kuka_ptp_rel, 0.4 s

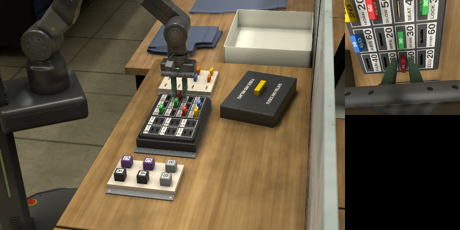R joints 29 42 90 0 47 -87, 456 -292 67, 1 -1 -100, -85 52 -1, 22. Torso joints 487. Base. Camera -72 -1904 963, 26 83 -50, 95 -32 -4

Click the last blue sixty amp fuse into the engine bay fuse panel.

PTP_REL {A1 0.01, A2 -0.72, A3 -0.44, A4 0.08, A5 1.48, A6 -0.08}
GRIP(21.7)
